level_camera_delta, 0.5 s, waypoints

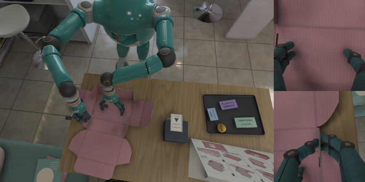R -338 822 156, 2 91 -41, -98 10 19, 0, tips 0 -7 146, 12 8 147, -12 8 146. L -193 870 219, -6 89 -45, -98 4 21, 106, tips 0 62 146, 12 -61 147, -12 -61 147. Base. Camera 891, -5 93 37, 100 5 0

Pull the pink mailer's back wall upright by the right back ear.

R510493536485500513500t500513494i500489495m500492497 L500512500501500496501t500502500i500500500m500500500 B500500500
